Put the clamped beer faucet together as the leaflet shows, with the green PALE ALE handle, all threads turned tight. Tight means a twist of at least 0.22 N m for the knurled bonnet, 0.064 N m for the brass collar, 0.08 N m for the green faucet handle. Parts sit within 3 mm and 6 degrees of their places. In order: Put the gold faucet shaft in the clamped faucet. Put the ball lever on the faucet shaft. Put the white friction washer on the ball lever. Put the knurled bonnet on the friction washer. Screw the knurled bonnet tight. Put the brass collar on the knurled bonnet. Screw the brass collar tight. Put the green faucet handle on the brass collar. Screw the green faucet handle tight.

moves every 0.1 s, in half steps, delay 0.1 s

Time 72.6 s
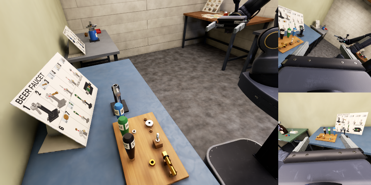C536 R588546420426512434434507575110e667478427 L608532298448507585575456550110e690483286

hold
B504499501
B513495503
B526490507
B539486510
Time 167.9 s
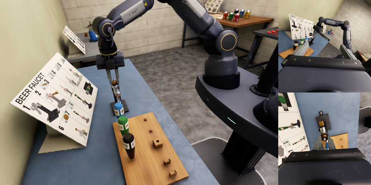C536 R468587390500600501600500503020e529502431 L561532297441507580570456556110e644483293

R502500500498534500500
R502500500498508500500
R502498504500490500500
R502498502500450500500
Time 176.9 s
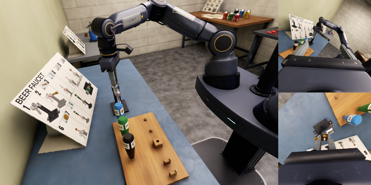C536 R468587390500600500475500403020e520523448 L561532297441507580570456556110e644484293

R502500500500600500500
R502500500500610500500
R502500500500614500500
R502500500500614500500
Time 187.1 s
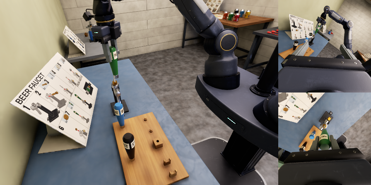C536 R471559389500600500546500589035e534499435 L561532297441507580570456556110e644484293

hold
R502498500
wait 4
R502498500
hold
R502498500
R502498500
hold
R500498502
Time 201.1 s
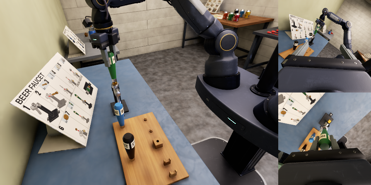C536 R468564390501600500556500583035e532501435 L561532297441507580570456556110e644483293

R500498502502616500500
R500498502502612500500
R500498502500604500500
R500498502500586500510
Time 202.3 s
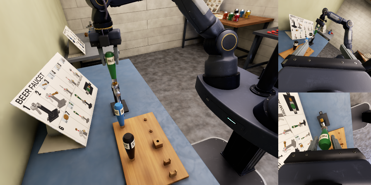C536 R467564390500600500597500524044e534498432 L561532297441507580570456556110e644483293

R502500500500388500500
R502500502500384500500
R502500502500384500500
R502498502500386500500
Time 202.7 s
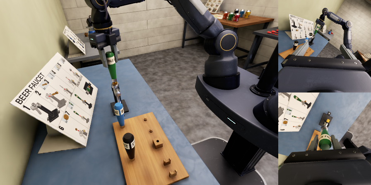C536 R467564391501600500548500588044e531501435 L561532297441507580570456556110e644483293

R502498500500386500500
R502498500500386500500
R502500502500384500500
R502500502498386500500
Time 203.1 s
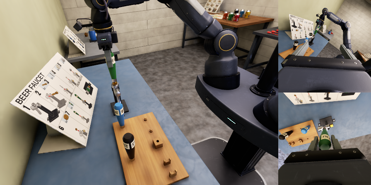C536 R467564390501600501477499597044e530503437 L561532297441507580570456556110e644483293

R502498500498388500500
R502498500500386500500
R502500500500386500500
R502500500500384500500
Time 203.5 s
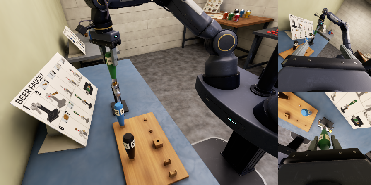C536 R467564390500600501413500549044e528506439 L561532297441507580570456556110e644483293

R502498502498384500500
R502498502498388500500
R502498502500388500500
R502500500500388500500
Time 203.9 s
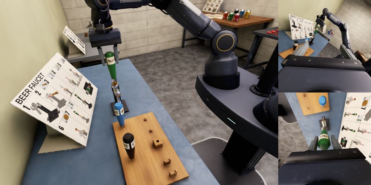C536 R467564391500600500405500469044e526510442 L561532297441507580570456556110e644483293

R502500500500396500500
R502498502500410500486
R502498500500446500500
R502498500500478500500
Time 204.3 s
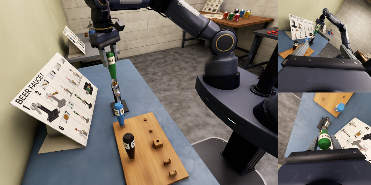C536 R467564391500600500447500415044e525513444 L561532297441507580570456556110e644483293

R502500500
hold
hold
hold
R502500500500500500493
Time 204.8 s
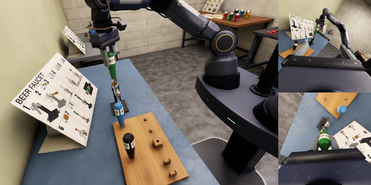C536 R467564391500600500451500413035e524513444 L561532297441507580570456556110e644483293

R502500500500500500504
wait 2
R502500500500536500500
R502500500500572500500
R502500500500594500500
R502500500500608502500
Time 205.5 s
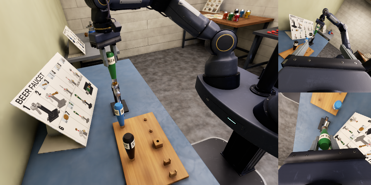C536 R467564391500600500420500440035e525511443 L561532297441507580570456556110e644483293

R502500500500616502500
R500500498500614500500
R500500498500614500500
R500500498500616500500
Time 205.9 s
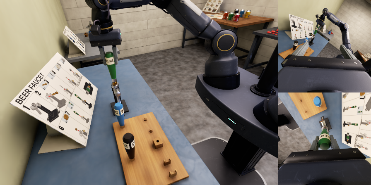C536 R468564391500600500402500519035e527508441 L561532297441507580570456556110e644483293

R500500500500616500500
R500500500500616500500
R498500500502616500500
R498500500502614500500
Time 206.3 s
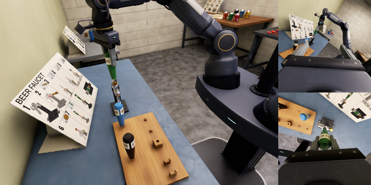C536 R468564391501600500448500586035e529505438 L561532297441507580570456556110e644483293

R498500500500616500500
R498500500500612502500
R498500500502614502500
R498500502500616500500
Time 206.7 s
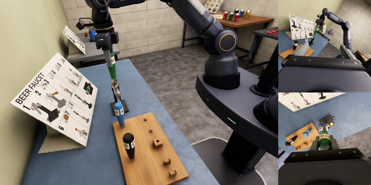C536 R468564390501600500518500598035e531502436 L561532297440507580570456556110e644483293

R498500502500616500500
R498500502502616500500
R498500502502614500500
R500500502502610500500
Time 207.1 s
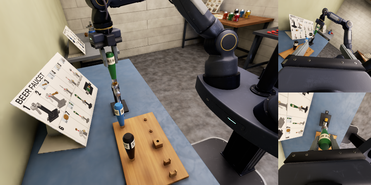C536 R468564390501600499585500552035e533500433 L561532297440507580570456556110e644483293

R500500504502604500500
R500500504502588500510
R500500504502556500509
R500500504500526500500
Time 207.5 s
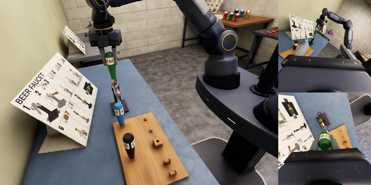C536 R468564390500600500599500485035e534497431 L561532297440507580570456556110e644483293

R500500502500506500500
R504498502500492500500
R504496502500462500500
R502498502500430500500
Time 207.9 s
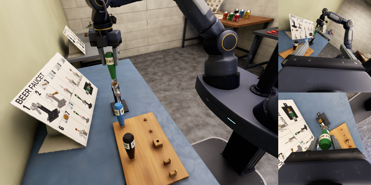C536 R467565390500600499599500484044e534497430 L561532297441507580570456556110e644484293

R502498500500404500500
R502500502500392500500
R502498502500388500500
R502500502500388500500
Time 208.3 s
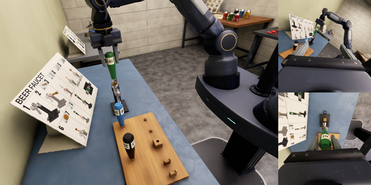C536 R467564391501600500586500552044e533499433 L561532297441507580570456556110e644483293

R502498500500384500500
R502498500500384500500
R502498500500384502500
R502500502500386500500
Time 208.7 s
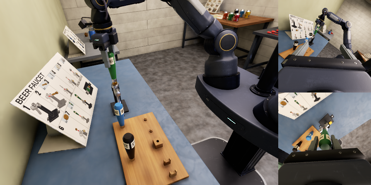C536 R467564390501600501519499598044e531502435 L561532297441507580570456556110e644483293

R502500502500388500500
R502500500498386500500
R502498500498386500500
R502498502500386500500
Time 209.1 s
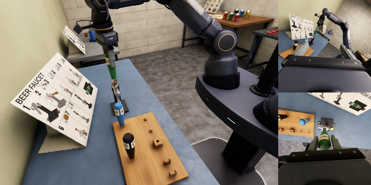C536 R467564390500600500432500573044e529505439 L561532297441507580570456556110e644483293

R502498502500386500500
R502498500500386500500
R502500500500388500500
R502500500500386500500
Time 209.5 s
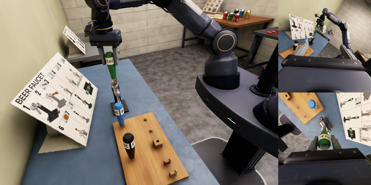C536 R467564390500600500400500509044e528508441 L561532297441507580570456556110e644483293

R502498500500386500500
R502498502500388500500
R502500500500398500500
R502500500500414500485
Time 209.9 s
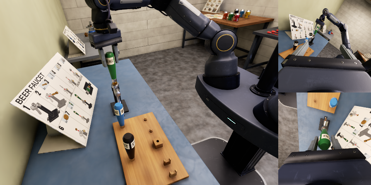C536 R467565390499600500431500427044e525512443 L561532297441507580570456556110e644483293

R502498500500444500500
R502498502500474500500
hold
R502498500500508500500
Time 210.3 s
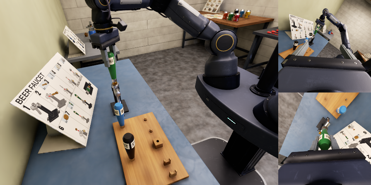C536 R467564391500600500453500412035e525513444 L561532297441507580570456556110e644483293

R502498500500540500492
R502498500500572500500
R502498500500596500500
R502498500500608500500
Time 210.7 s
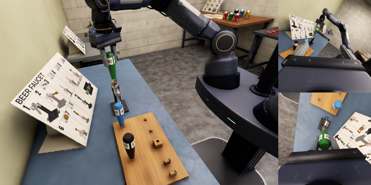C536 R468564391500600500424500435035e525512443 L561532297441507580570456556110e644483293

R500498500500612500500
R500498500500614500500e505490492
R500498500500616500500
R500498500500614500500
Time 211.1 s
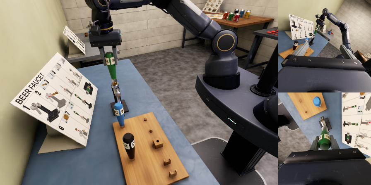C536 R468565391500600500402500520035e527508441 L561532297440507580570456556110e644483293

R500498500500616500500
R500498500500614500500
R500498500500616500500
R500498500500616500500
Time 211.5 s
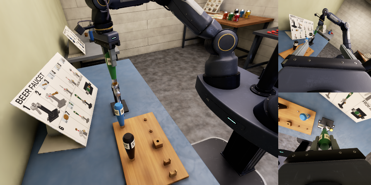C536 R468565391500600500441500581035e529506439 L561532297441507580570456556110e644483293

R500498500500612500500
R500498500500614500500
R500498502500616500500
R500498502502614500500
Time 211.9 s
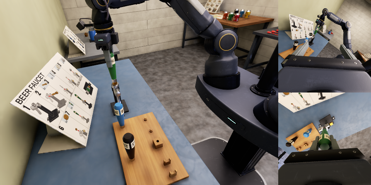C536 R468565390500600500520500598035e531502437 L561532297441507580570456556110e644483293

R500498502502614500500
R500498502500614500500
R500498502500604500500
R500498502500592500500
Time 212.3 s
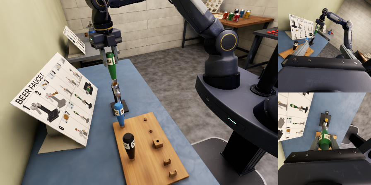C536 R468565390500600500585500552035e533500434 L561532297440507580570456556110e644483293

R500498502500580500500
R500498502500572500500
R500498502502560500500
R500498500500552500500
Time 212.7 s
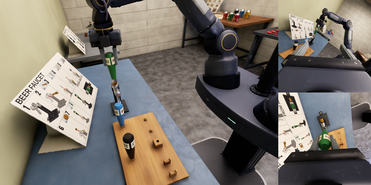C536 R468565391500600499600500500036e534498432 L561532297441507580570456556110e644483293

R500498500500532500500
R500498502500514500500
hold
hold
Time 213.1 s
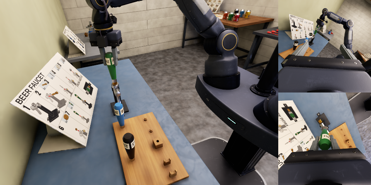C536 R468565390500600500598500480035e534497431 L561532297441507580570456556110e644483293

R500498502500514500500
R500498502500524500500
R500498500500518500500
R500498500500508500500
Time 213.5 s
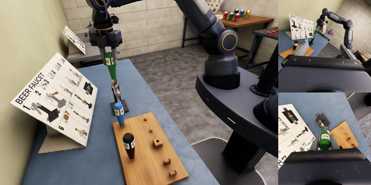C536 R468565390500600500596500470035e535497430 L561532297441507580570456556110e644483293

hold
hold
R502498500500500500500
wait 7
R502498500500500500512
hold
hold
hold
hold
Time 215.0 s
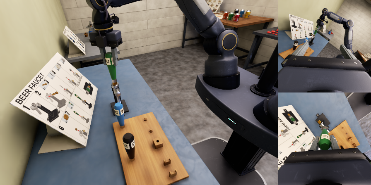C536 R468565390500600500595500470035e535497430 L561532297441507580570456556110e644483293

hold
hold
hold
R502494502
R502476502500502500500
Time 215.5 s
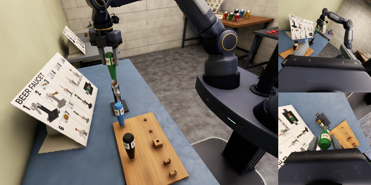C536 R468565390500600500595500470047e535497430 L561532297440507580570456556110e644483293

R500454502
R502430502
R510420503500500502523
R534428507497500512500
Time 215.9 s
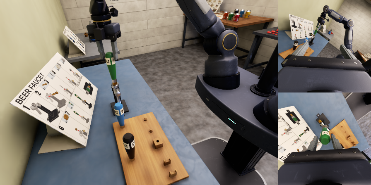C536 R467556390500600500595500469047e536496429 L561532297441507580570456556110e644483293

R559452515494500524500
R581470521493500532500
R593482522491500535500
R591490520491500535500
